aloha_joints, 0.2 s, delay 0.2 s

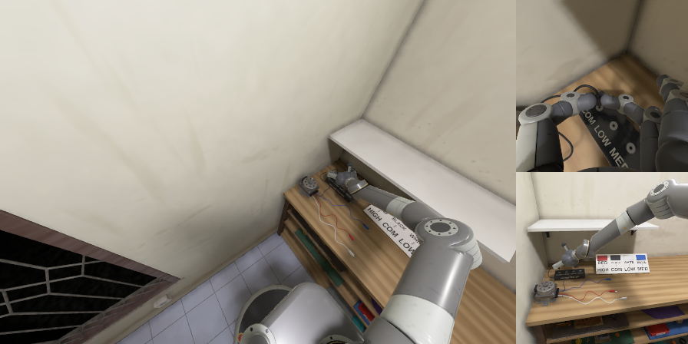R joints 0 83 43 71 -1 -11 42, 798 434 94, 55 60 -58, 72 -69 -3, 6, tips 0 -21 159, 30 95 176, 0 8 161, -30 95 176. Torso joints 891. Base. Camera -14 216 954, 38 49 -78, 79 -61 0
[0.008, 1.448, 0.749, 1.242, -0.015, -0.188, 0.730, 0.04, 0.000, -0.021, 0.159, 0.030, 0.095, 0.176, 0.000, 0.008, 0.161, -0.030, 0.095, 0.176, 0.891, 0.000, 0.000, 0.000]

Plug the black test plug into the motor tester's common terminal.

[0.019, 1.469, 0.771, 1.226, -0.031, -0.171, 0.724, 0.00, 0.000, -0.014, 0.156, 0.030, 0.094, 0.177, 0.000, -0.002, 0.155, -0.030, 0.094, 0.177, 0.891, 0.000, 0.000, 0.000]
